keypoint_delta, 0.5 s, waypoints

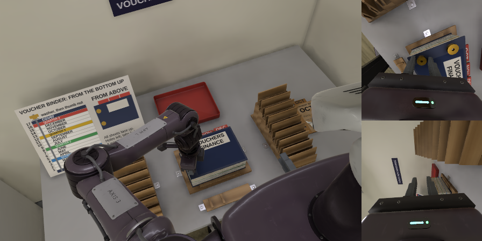R 266 897 450, -33 0 94, 6 100 2, 25. L -43 927 451, 0 100 0, 15 0 99, 33. Base. Camera 1034, -7 82 57, 100 9 0

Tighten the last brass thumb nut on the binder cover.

R500500500500500500500500500 L501500500484500486514499515 B500500500
